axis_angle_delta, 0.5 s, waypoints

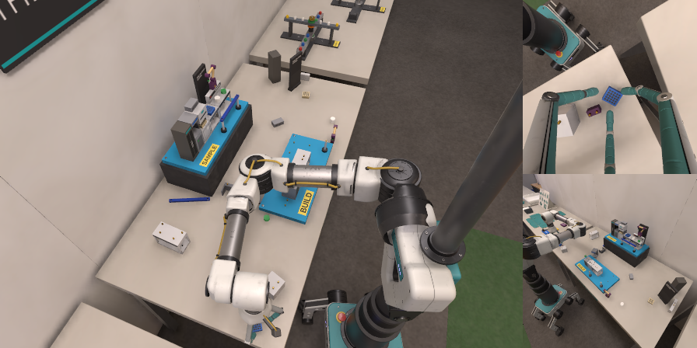R 417 96 38, 0 0 -100, 97 24 0, 51, tips 0 -32 199, 28 16 199, -28 16 199. Base. Camera 359 336 1084, 6 -60 -80, -100 -6 -3

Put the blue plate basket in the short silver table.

position: 0.1 -0.2 -2.4; rotation: -0.73 0.39 -0.55 0.1; gripper: 5.2; thumb: 0.0 0.0 0.0; index: 0.0 0.0 0.0; middle: 0.0 0.0 0.0
base: 0.0 0.0 0.0
